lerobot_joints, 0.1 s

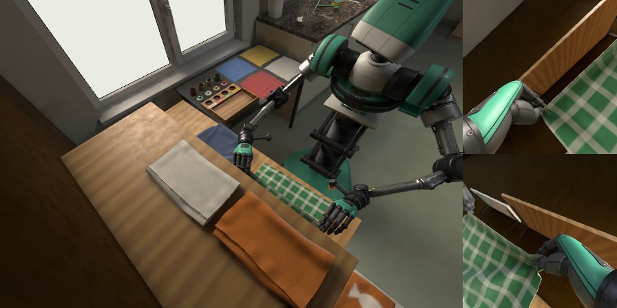R joints 46 26 -23 75 -72 25 111, 726 -139 211, 68 50 -54, 44 32 84, 0, tips 17 53 123, 22 63 126, 3 45 125, -13 47 121, -28 49 109. L joints 64 49 -75 91 -65 -41 120, 705 186 216, 94 -6 -34, -32 22 -92, 0, tips 13 -49 122, 22 -52 126, 2 -51 128, -12 -47 122, -28 -49 109. Torso joints 223. Base. Camera 1042 139 949, -39 -43 -81, -69 72 -6
{"right_j1.pos": 45.5, "right_j2.pos": 25.8, "right_j3.pos": -22.6, "right_j4.pos": 74.6, "right_j5.pos": -72.4, "right_j6.pos": 24.5, "right_j7.pos": 110.6, "right_grip.pos": 0, "right_thumb_x.pos": 16.5, "right_thumb_y.pos": 52.5, "right_thumb_z.pos": 122.7, "right_index_x.pos": 21.8, "right_index_y.pos": 63.1, "right_index_z.pos": 125.9, "right_middle_x.pos": 3.4, "right_middle_y.pos": 44.8, "right_middle_z.pos": 124.5, "right_ring_x.pos": -12.7, "right_ring_y.pos": 46.7, "right_ring_z.pos": 121.5, "right_little_x.pos": -27.7, "right_little_y.pos": 49.4, "right_little_z.pos": 109.3, "left_j1.pos": 63.9, "left_j2.pos": 49.5, "left_j3.pos": -75.0, "left_j4.pos": 91.1, "left_j5.pos": -64.8, "left_j6.pos": -40.7, "left_j7.pos": 120.0, "left_grip.pos": 0, "left_thumb_x.pos": 12.7, "left_thumb_y.pos": -49.0, "left_thumb_z.pos": 121.8, "left_index_x.pos": 21.9, "left_index_y.pos": -51.9, "left_index_z.pos": 126.1, "left_middle_x.pos": 2.4, "left_middle_y.pos": -50.7, "left_middle_z.pos": 127.5, "left_ring_x.pos": -12.3, "left_ring_y.pos": -46.6, "left_ring_z.pos": 121.7, "left_little_x.pos": -28.0, "left_little_y.pos": -49.2, "left_little_z.pos": 109.0, "t1.pos": 222.9, "forward.pos": 0.0, "left.pos": 0.0, "turn_left.pos": 0.0}

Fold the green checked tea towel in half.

{"right_j1.pos": 43.1, "right_j2.pos": 27.7, "right_j3.pos": -22.8, "right_j4.pos": 78.0, "right_j5.pos": -72.5, "right_j6.pos": 24.0, "right_j7.pos": 111.8, "right_grip.pos": 0, "right_thumb_x.pos": 17.6, "right_thumb_y.pos": 67.3, "right_thumb_z.pos": 115.8, "right_index_x.pos": 20.3, "right_index_y.pos": 49.0, "right_index_z.pos": 121.1, "right_middle_x.pos": 4.5, "right_middle_y.pos": 40.2, "right_middle_z.pos": 121.6, "right_ring_x.pos": -12.7, "right_ring_y.pos": 46.6, "right_ring_z.pos": 121.5, "right_little_x.pos": -27.7, "right_little_y.pos": 49.3, "right_little_z.pos": 109.3, "left_j1.pos": 62.4, "left_j2.pos": 51.0, "left_j3.pos": -75.1, "left_j4.pos": 94.0, "left_j5.pos": -64.6, "left_j6.pos": -42.1, "left_j7.pos": 119.0, "left_grip.pos": 0, "left_thumb_x.pos": 16.6, "left_thumb_y.pos": -61.8, "left_thumb_z.pos": 116.2, "left_index_x.pos": 19.6, "left_index_y.pos": -37.0, "left_index_z.pos": 120.1, "left_middle_x.pos": 4.7, "left_middle_y.pos": -40.6, "left_middle_z.pos": 122.1, "left_ring_x.pos": -12.3, "left_ring_y.pos": -46.6, "left_ring_z.pos": 121.8, "left_little_x.pos": -27.9, "left_little_y.pos": -49.9, "left_little_z.pos": 109.0, "t1.pos": 222.9, "forward.pos": 0.1, "left.pos": 0.0, "turn_left.pos": 0.0}
